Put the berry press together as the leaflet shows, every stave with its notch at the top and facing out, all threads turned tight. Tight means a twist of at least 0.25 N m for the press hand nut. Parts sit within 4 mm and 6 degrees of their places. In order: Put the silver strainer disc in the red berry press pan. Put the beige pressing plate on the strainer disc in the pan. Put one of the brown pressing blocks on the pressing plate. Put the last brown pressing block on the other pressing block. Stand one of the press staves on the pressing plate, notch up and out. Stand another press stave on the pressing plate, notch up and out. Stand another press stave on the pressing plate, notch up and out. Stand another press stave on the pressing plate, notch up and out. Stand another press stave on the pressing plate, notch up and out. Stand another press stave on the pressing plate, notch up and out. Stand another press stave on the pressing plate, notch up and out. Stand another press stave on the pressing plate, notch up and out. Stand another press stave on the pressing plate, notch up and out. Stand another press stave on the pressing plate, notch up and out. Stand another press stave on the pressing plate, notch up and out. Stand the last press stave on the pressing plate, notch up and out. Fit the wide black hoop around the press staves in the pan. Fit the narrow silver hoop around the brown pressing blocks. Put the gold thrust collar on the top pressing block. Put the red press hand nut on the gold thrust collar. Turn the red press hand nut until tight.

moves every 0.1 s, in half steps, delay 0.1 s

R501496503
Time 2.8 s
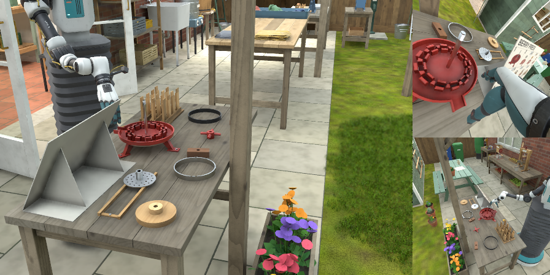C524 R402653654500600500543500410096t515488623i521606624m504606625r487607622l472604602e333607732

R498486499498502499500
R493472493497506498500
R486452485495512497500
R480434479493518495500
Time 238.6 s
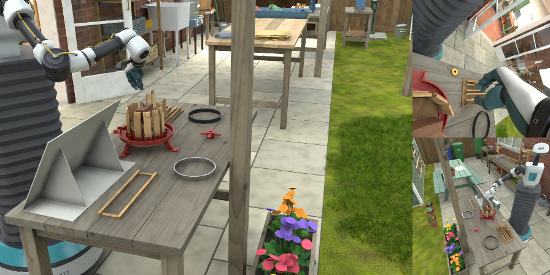C524 R426630686525594523432500573015t515532625i524562626m507562626r490540565l479539560e363590623

B499478512
R503500495 B499471516
B499463520
B499459522
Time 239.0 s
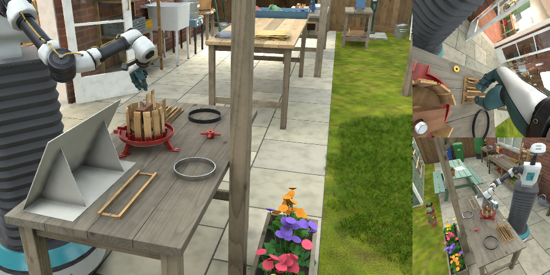C524 R433630681524594524429500570015t515532625i524562626m507562626r490540565l479539560e373590616

B499456524
B499455524
B499456524
B499459522
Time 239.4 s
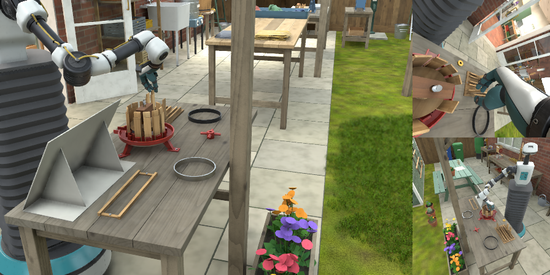C524 R445630676522594526424500565015t515532625i524562626m507562626r490540565l479539560e389590607

B499462521
B499468518
B499476513
B499483509
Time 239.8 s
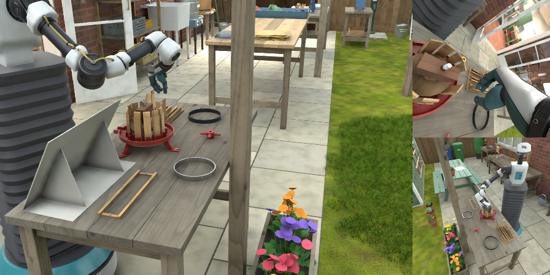C524 R453631672521594527420500561015t515532625i524562626m507562626r490540565l479539560e401590601

B499491505
hold
hold
hold
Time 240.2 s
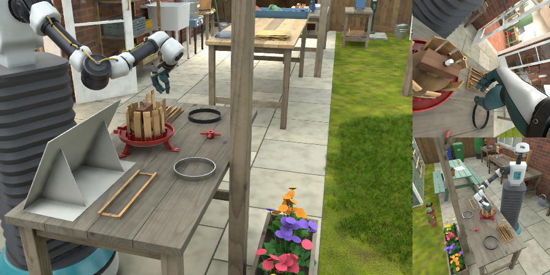C524 R454630672521594527420500560015t515532625i524562626m507562626r490540565l479539560e403590600

hold
hold
R498504518500496500500
R493510542500492500500
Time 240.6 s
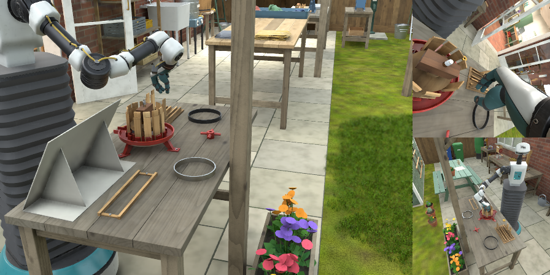C524 R454631673520594528419500559015t515532625i524562626m507562626r490540565l479539560e403591601

R490518568500486500500
R488524584500482500500
R487528593498480499500
R489528594498480499500
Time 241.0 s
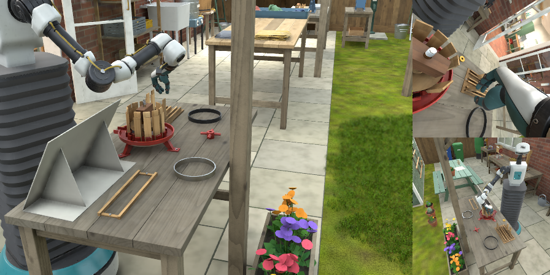C524 R452636689517594530413500549015t515532625i524562626m507562626r490540566l479539560e401602624

R488528596500478500500
R488526591500478500500
R487528590499480497500
R486528585499482497500
